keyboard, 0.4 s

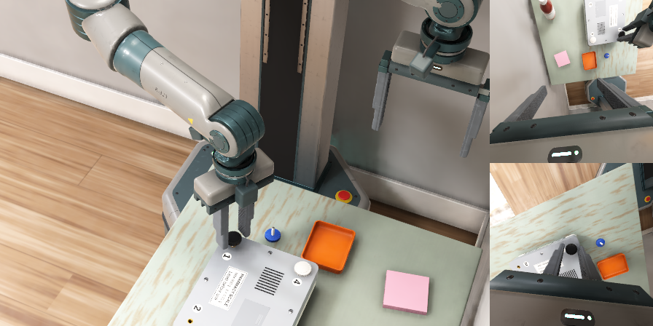R 0 1123 889, 0 100 0, 81 0 58, 36. L 289 881 900, 0 100 0, -91 0 40, 128. Camera 1212, 1 73 69, 100 -2 0

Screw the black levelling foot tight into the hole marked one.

R> e41 x10
